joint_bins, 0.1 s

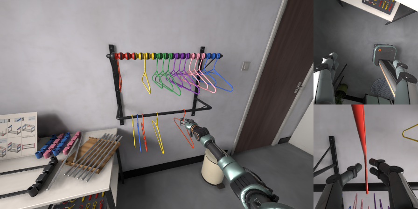R joints 22 45 69 29 -16 -78, 704 -636 167, 94 -31 -17, 31 95 0, 16, tips 0 -17 146, 12 16 147, -12 16 146. L joints 16 124 119 -53 90 -66, 350 399 353, 0 0 -100, 0 -100 0, 126, tips 0 75 145, 12 -74 147, -12 -74 147. Torso joints 595. Base. Head -30 23. Camera 134 -47 642, 80 -46 -39, -50 -87 0

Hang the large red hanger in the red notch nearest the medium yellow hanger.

129 128 127 129 128 127 34 128 128 128 128 128 128 128 128 128 127 129 128 128 128 128 255 128 128 128 128 128 128 128 128 128 128 128 128 128 128 128
